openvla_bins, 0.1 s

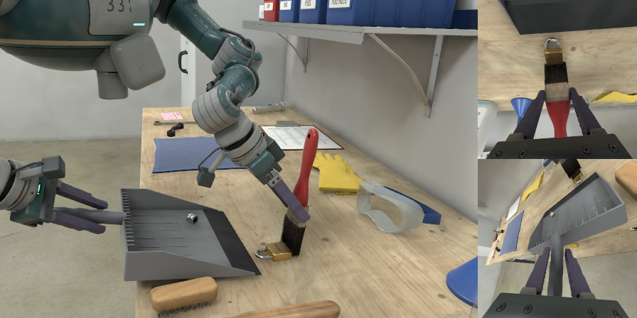R -233 95 695, 50 37 78, 5 89 -45, 30. L 96 84 729, 57 69 45, -32 -31 89, 50. Camera 399, 3 -95 -32

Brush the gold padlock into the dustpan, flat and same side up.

128 128 128 128 128 128 0 119 129 126 124 124 138 130
